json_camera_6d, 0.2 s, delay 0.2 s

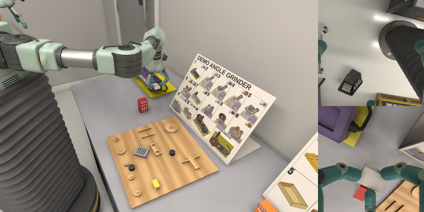R -18 -102 1031, 0 79 61, 47 54 -70, 34, tips 0 -24 132, 22 12 133, -22 11 132. L -776 -432 1098, 0 79 61, 95 19 -25, 142, tips 0 82 147, 71 -41 147, -71 -41 147. Base. Camera 663, 0 -79 -61
{"right": {"position": [-0.018, -0.102, 1.031], "rotation": [0.882, -0.289, 0.373, 0.472, 0.537, -0.699], "gripper": 0.034, "thumb": [0.000, -0.024, 0.132], "index": [0.022, 0.012, 0.133], "middle": [-0.022, 0.011, 0.132]}, "left": {"position": [-0.776, -0.432, 1.098], "rotation": [0.315, -0.577, 0.754, 0.949, 0.191, -0.250], "gripper": 0.142, "thumb": [0.000, 0.082, 0.147], "index": [0.071, -0.041, 0.147], "middle": [-0.071, -0.041, 0.147]}, "base": [0.000, 0.000, 0.000]}

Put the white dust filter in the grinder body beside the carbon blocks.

{"right": {"position": [-0.025, -0.157, 1.106], "rotation": [0.872, -0.301, 0.385, 0.489, 0.532, -0.691], "gripper": 0.019, "thumb": [0.000, -0.023, 0.131], "index": [0.018, 0.010, 0.131], "middle": [-0.018, 0.010, 0.131]}, "left": {"position": [-0.776, -0.432, 1.098], "rotation": [0.315, -0.577, 0.753, 0.949, 0.191, -0.250], "gripper": 0.142, "thumb": [0.000, 0.082, 0.147], "index": [0.071, -0.041, 0.147], "middle": [-0.071, -0.041, 0.147]}, "base": [0.000, 0.000, 0.000]}
